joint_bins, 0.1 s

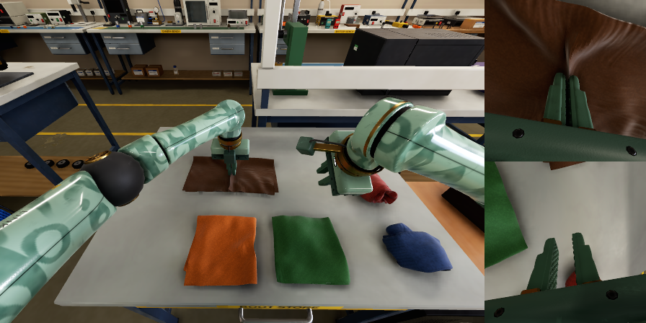R joints 81 46 -59 133 109 -133 32, 485 -188 952, 47 0 -88, 88 0 47, 18. L joints 88 1 -75 47 104 -109 77, 632 35 817, 1 0 -100, -4 -100 0, 3. Torso joints 229. Base. Head 0 43. Camera 198 0 1268, 73 0 -68, 0 -100 0

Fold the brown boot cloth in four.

128 128 128 128 128 128 128 42 130 128 129 129 131 125 130 0 128 128 128 128 128 128
